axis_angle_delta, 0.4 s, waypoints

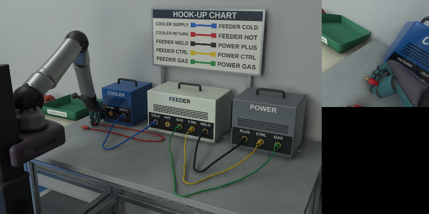R 634 193 837, 4 24 -97, 99 12 7, 16, tips 15 30 125, 24 61 126, 7 61 126, -10 40 66, -21 39 59. Base. Camera -820 -1113 1547, 81 49 -31, 51 -86 -2

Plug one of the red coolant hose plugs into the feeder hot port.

position: -0.1 -0.1 -0.2; rotation: -0.01 1.00 0.07 0.1; gripper: 0.1; thumb: 0.2 2.5 -1.0; index: -0.2 -1.1 -0.4; middle: -0.1 -1.0 -0.6; ring: 0.0 0.0 -0.2; little: 0.0 0.0 -0.2
base: 0.0 0.0 0.0
